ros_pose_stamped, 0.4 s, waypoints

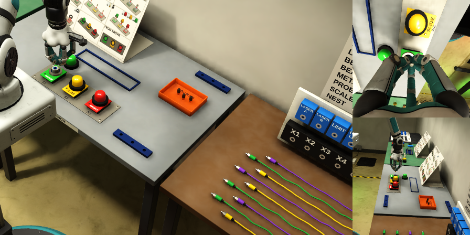R 474 257 101, 0 -1 -100, -78 62 0, 6, tips 0 -11 146, 11 -4 146, 7 9 146, -6 8 146, -10 -3 146. Base. Camera -356 -773 1214, 59 36 -72, 63 -77 13
pose: {position: {x: 0.4740, y: 0.2565, z: 0.1008}, orientation: {x: 0.435, y: -0.900, z: 0.002, w: 0.003}}
gripper: {position: 0.0059}
thumb: {thumb_x: 0.0000, thumb_y: -0.0110, thumb_z: 0.1456}
index: {index_x: 0.0111, index_y: -0.0039, index_z: 0.1462}
middle: {middle_x: 0.0069, middle_y: 0.0091, middle_z: 0.1457}
ring: {ring_x: -0.0061, ring_y: 0.0084, ring_z: 0.1465}
little: {little_x: -0.0097, little_y: -0.0030, little_z: 0.1460}
base: {forward: 0.0000, left: 0.0000, turn_left: 0.000}

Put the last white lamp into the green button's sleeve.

pose: {position: {x: 0.4761, y: 0.2886, z: 0.0720}, orientation: {x: 0.433, y: -0.901, z: 0.000, w: 0.002}}
gripper: {position: 0.0126}
thumb: {thumb_x: 0.0000, thumb_y: 0.0078, thumb_z: 0.1328}
index: {index_x: -0.0169, index_y: 0.0051, index_z: 0.1242}
middle: {middle_x: -0.0095, middle_y: -0.0128, middle_z: 0.1256}
ring: {ring_x: 0.0109, ring_y: -0.0155, ring_z: 0.1246}
little: {little_x: 0.0172, little_y: 0.0058, little_z: 0.1251}
